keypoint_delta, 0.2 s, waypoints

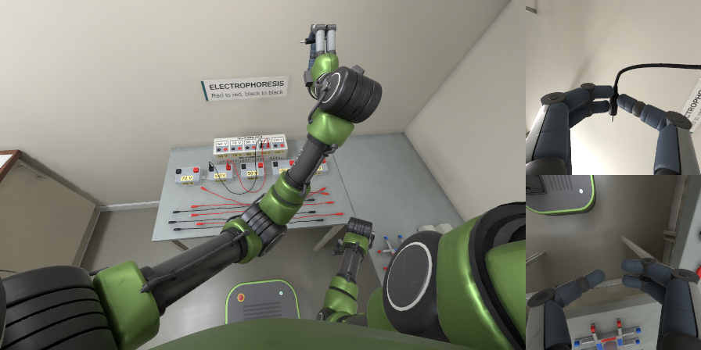R 345 919 181, -1 99 14, -9 -14 99, 21, tips 0 -19 130, 12 18 131, -12 18 131. L 123 212 526, -9 -27 96, -3 96 27, 5, tips 0 13 129, 12 -8 130, -12 -11 131. Base. Camera 1790, 0 84 55, 100 0 0

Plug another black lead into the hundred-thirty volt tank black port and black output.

R501500499498499505498500496t500500500i500500500m500500500 L500500501500495498500505500t500496498i500503498m500504498 B500500500
